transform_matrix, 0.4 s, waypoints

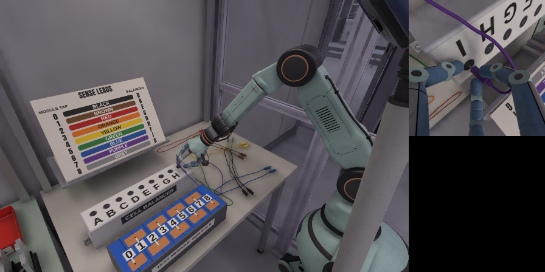R 553 220 130, 46 50 -73, 59 45 67, 21, tips 0 -29 144, 12 6 144, -11 6 144. Base. Camera -48 664 742, 60 -59 -54, -68 -73 3
matrix: -0.668 0.588 0.457 0.553 0.738 0.447 0.505 0.220 0.092 0.674 -0.733 0.130; gripper: 0.021; thumb: 0.000 -0.029 0.144; index: 0.012 0.006 0.144; middle: -0.011 0.006 0.144
base: 0.000 0.000 0.000

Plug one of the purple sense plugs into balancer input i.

matrix: -0.669 0.587 0.456 0.555 0.737 0.448 0.506 0.222 0.093 0.675 -0.732 0.135; gripper: 0.025; thumb: 0.000 -0.040 0.147; index: 0.008 0.005 0.143; middle: -0.008 0.005 0.143
